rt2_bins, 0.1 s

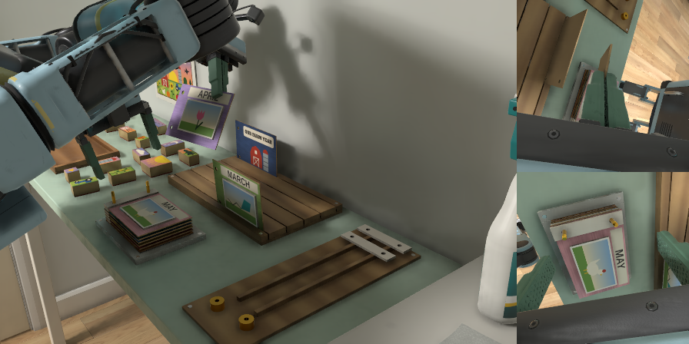R 381 74 910, 21 -5 -98, 98 6 20, 110. L 537 -10 1019, -38 -58 -72, -84 -10 53, 1. Base. Camera 40 -853 1278, 52 76 -39, 81 -58 -5

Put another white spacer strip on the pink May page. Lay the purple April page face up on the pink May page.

0 129 127 139 124 114 131 0 119 128 124 122 141 125 250 128 128 128
